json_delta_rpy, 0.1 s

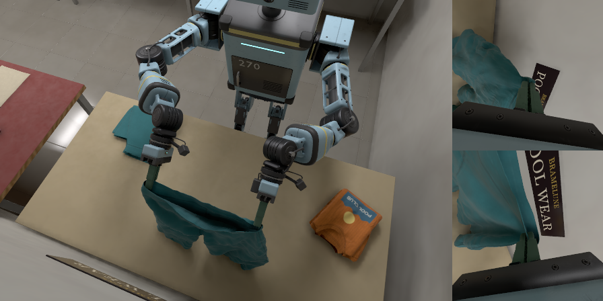R 739 -168 464, 86 0 -50, 50 -1 86, 2. L 739 170 464, 86 0 -50, 50 1 86, 3. Base. Camera 922 163 1239, -42 -17 -89, -33 94 -3

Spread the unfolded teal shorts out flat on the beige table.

{"right": {"position": {"x": -13.5, "y": 0.0, "z": -9.9}, "rotation": {"roll": 0.1, "pitch": 0.7, "yaw": -0.5}, "grip": 0.00}, "left": {"position": {"x": -13.5, "y": 0.9, "z": -9.8}, "rotation": {"roll": 0.2, "pitch": 0.2, "yaw": -0.1}}}
